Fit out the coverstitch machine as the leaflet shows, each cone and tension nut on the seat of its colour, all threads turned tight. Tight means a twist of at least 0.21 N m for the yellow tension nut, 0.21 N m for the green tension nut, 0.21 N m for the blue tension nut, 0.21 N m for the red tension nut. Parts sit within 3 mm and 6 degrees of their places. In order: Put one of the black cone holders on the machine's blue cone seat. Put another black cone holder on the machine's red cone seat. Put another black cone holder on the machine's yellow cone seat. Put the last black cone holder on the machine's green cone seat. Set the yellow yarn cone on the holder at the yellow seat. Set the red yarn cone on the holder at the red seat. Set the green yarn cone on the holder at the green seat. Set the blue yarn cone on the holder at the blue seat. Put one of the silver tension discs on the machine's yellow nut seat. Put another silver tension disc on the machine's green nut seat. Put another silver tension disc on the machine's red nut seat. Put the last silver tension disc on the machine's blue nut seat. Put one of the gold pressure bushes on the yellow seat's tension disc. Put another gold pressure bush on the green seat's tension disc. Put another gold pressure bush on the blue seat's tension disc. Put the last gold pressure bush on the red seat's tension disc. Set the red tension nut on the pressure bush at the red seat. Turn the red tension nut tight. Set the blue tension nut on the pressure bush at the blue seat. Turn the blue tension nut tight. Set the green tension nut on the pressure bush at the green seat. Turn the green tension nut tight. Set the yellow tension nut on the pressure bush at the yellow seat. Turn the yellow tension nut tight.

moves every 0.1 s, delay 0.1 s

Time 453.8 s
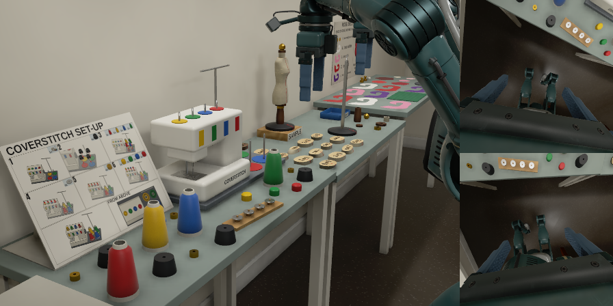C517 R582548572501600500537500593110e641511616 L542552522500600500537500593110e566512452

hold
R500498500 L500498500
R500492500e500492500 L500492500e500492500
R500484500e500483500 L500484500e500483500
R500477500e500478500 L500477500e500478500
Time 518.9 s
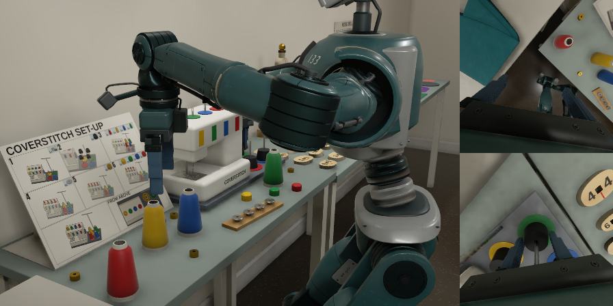C517 R509639710500600500585500552059e565561666 L469578463500600500504500600110e520535409

hold
hold
hold
R500493500
R501485499
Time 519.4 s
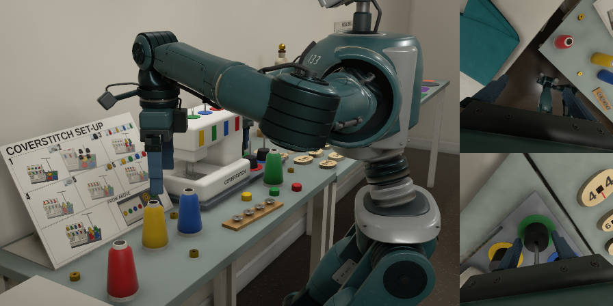C517 R509639710500600500585500552059e565561666 L469578463500600500504500600110e520535409

R505474497
R511467493500499500511
R520462487500498500500
R527462479500498500500
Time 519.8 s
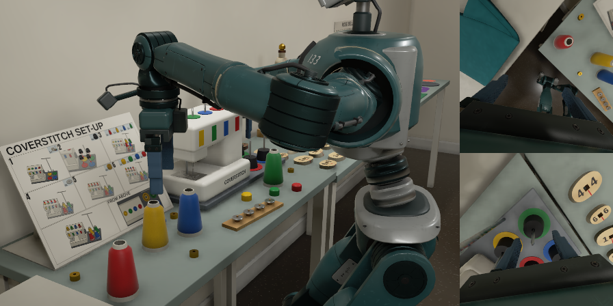C517 R513626707500600500584500554070e575553668 L469578463500600500504500600110e520535409

R530469469500497500500
R530480460499497500500
R529491454499497500500e543482493
R528498450499496500500e539486491
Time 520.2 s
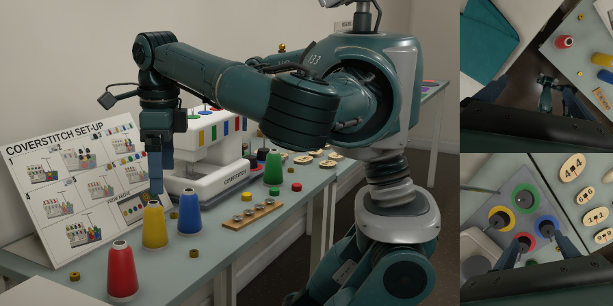C517 R526616692500600501582500557070e595544666 L469578463500600500504500600110e520536409

R526501449499496500500
R523501448499497500500
R518502446499497499500
R511501444499496500500
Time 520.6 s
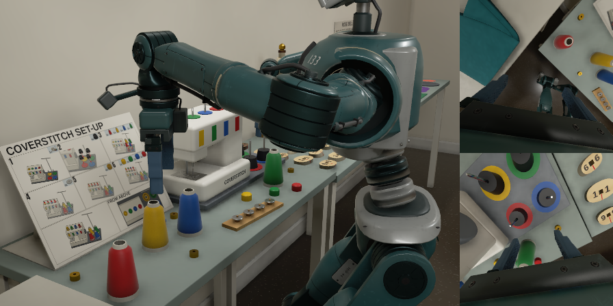C517 R535616670500600500579500561070e607539662 L469578463500600500504500600110e520536409

R501501444500496500500
R491501445500496500500
R482501447499496500500
R475500449499496500500
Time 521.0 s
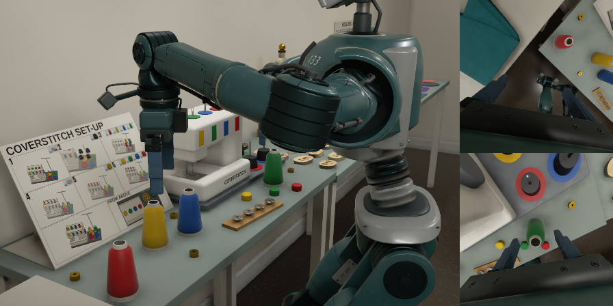C517 R534616649500600501576500565070e606538662 L469578463500600500504500600110e520536409

R470500452499496500500
R467500453499496500500
R466500454499496500500
R466500454500496500500e438525501
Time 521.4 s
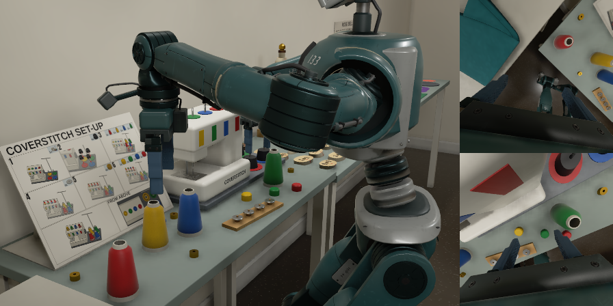C517 R519616627500600500571500570070e582550668 L469578463500600500504500600110e520536409

R466500454500497500500e436522495
R466500454500497500500
R467500454500496500500
R467500455499496501500
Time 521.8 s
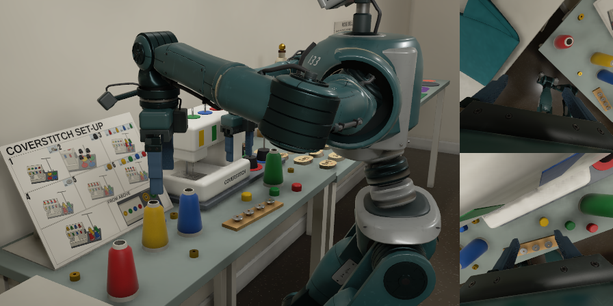C517 R505616608500600501568499574070e554559664 L469578463500600500504500600110e520536409

R467500455499497501500
R466499454500497500500
R466499453500496500500
R467500455500496500500
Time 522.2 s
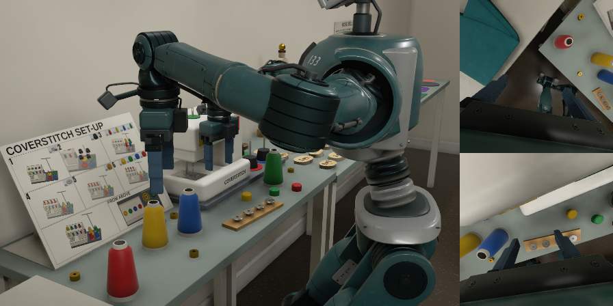C517 R490616588501600500564499577070e532565651 L469578463500600500504500600110e520536409

R467500455499496501500
R466500454499496501500
R466500453500496500500
R467500454500497500500
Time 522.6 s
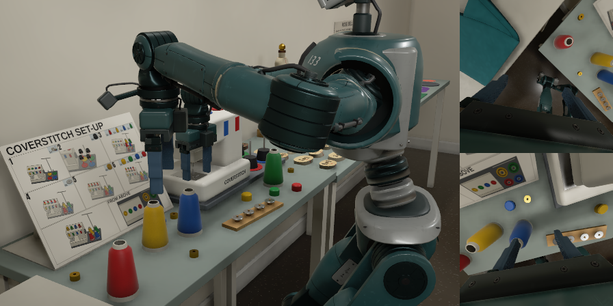C517 R476616569501600500560499580070e515566634 L469578463500600500504500600110e520536409

R467500454500497501500
R468500456500496501500
R468500457499496501500
R471500462499497500500
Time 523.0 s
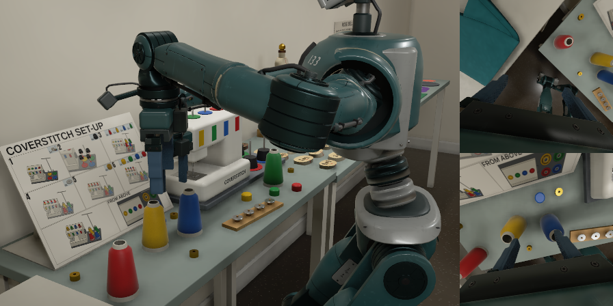C517 R462616550500600500555500583070e504564613 L469578463500600500504500600110e520536409

R479500472
R487500483500499501500
R493500493500499501500
hold
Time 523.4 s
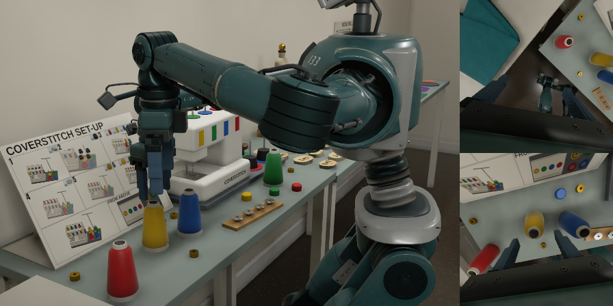C517 R456616542500600500554500584070e502563602 L469578463500600500504500600110e520536409

hold
hold
R500504500
R500509500500500500495
R500518500
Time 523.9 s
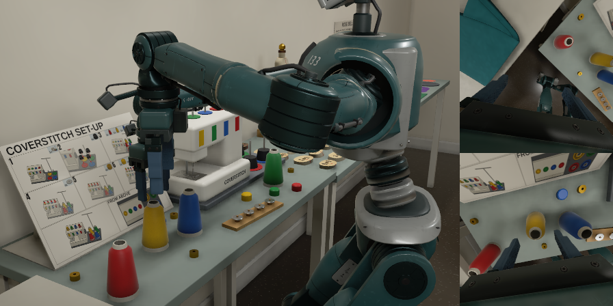C517 R456617542500600500554500584069e501563602 L469578463500600500504500600110e520536409

R500525499500500500496
R500528499
R499526499
R499520500
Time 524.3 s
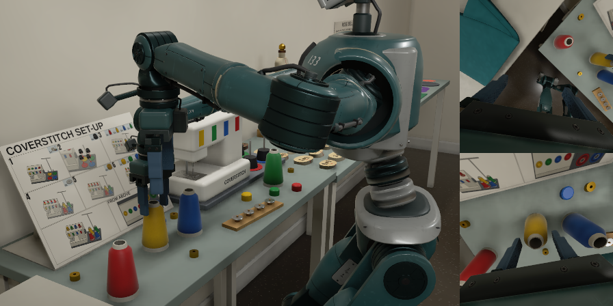C517 R456628541500600500554500584061e503568600 L469578463500600500504500600110e520536409

R500512500
R500505500
R500502500
hold
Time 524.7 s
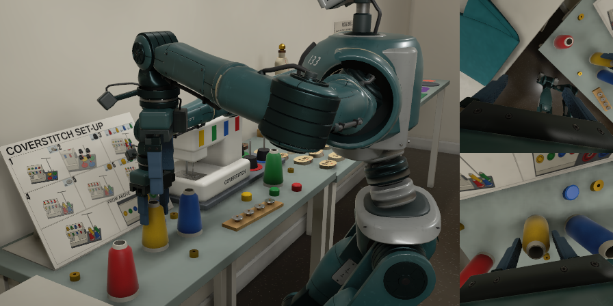C517 R456632541500600500554500584061e503570599 L469578463500600500504500600110e520536409

R500500500500500500495
hold
R500500500500500500495
hold
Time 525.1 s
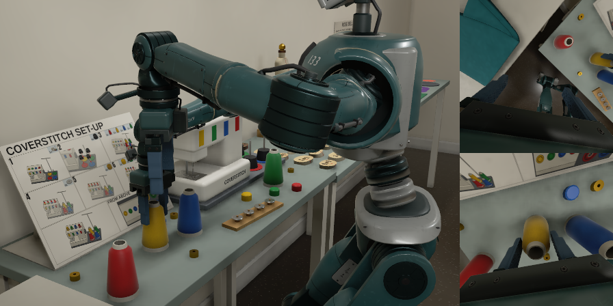C517 R456632541500600500554500584052e503570599 L469578463500600500504500600110e520536409

R500500500500500500495
hold
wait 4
R500493500
R500485501
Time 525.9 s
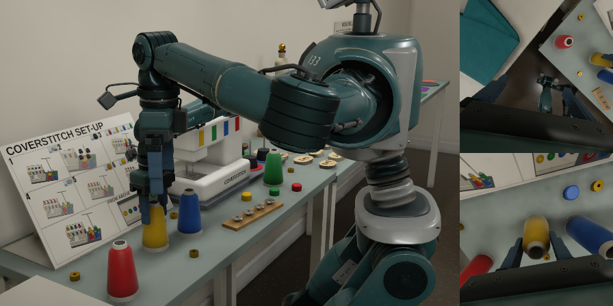C517 R456632541500600500554500584051e503570599 L469578463500600500504500600110e520536409

R501475503
R502467507
R504462514
R505460520
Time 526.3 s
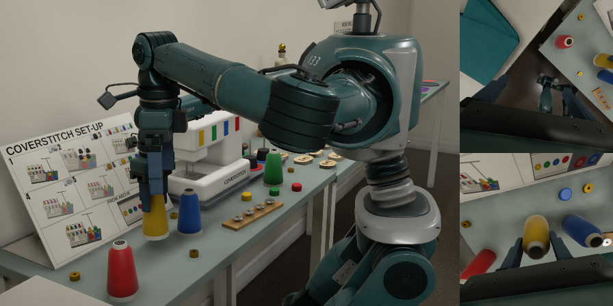C517 R456620543500600500554500584051e502563605 L469578463500600500504500600110e520536409

R507458525
R508455529500501500500
R508454530
R508453530
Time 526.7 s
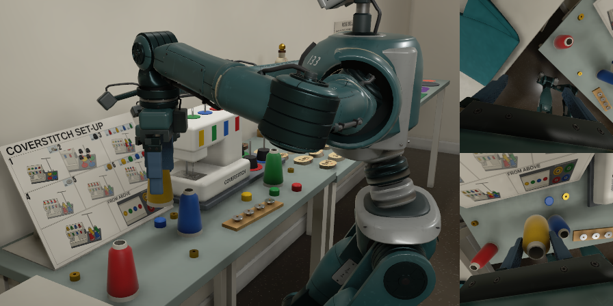C517 R459605553500600500554500584051e503557614 L469578463500600500504500600110e520536409

R508453530e508468526
R508454531e511461526
R508454531e514457525
R509455531e517461524
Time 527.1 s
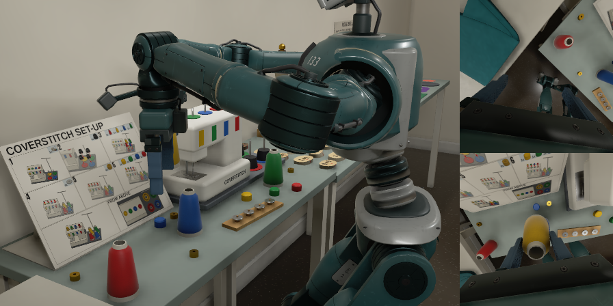C517 R463583568500600500554500584051e509540628 L469578463500600500504500600110e520536409

R510458534500501500500e520464524
R510461538e524465524
R511466542e527471525
R512471546e530477526
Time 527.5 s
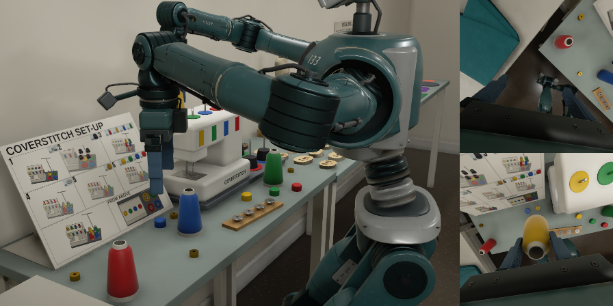C517 R467565582500600500555500583051e519526638 L469578463500600500504500600110e520536409

R513479550e532483527
R514485551500501500500
R514491552
R514496553500501499500
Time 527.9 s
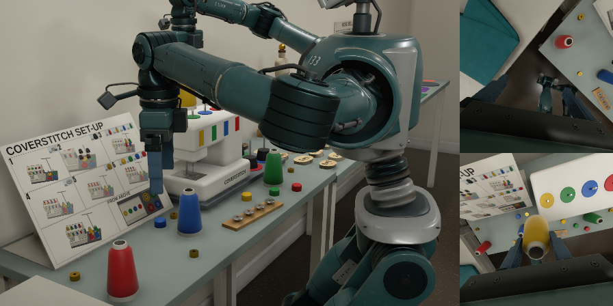C517 R473557603499600499556501583051e532523650 L469578463500600500504500600110e520536409

R514500555501501499500
R514503554501501500500
R514504553
R514504554500501500500e529508516
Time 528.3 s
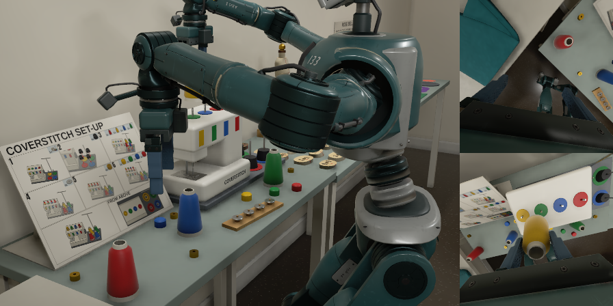C517 R478557623500600500557500583051e541526657 L469578463500600500504500600110e520536409

R514504554e527506513
R514504554501501500500
R515504553501501500500
R515504554
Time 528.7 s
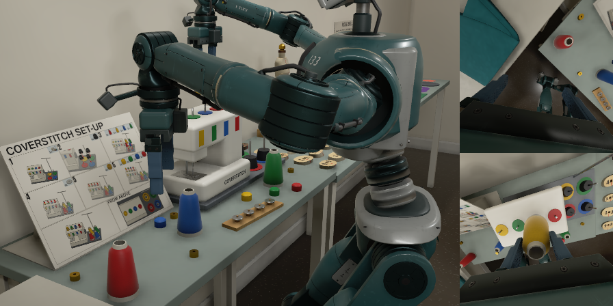C517 R485559649500600500558500582051e555531664 L469578463500600500504500600110e520536409

R514504554500501500500
R513505553
R513510551501501500500
R513518549
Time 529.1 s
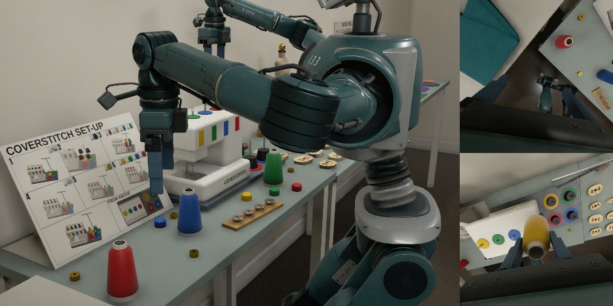C517 R491561672499600499558501581051e562534666 L469578463500600500504500600110e520536409

R511530541
R509541534500501499500
R505548521
R502552511e508509502
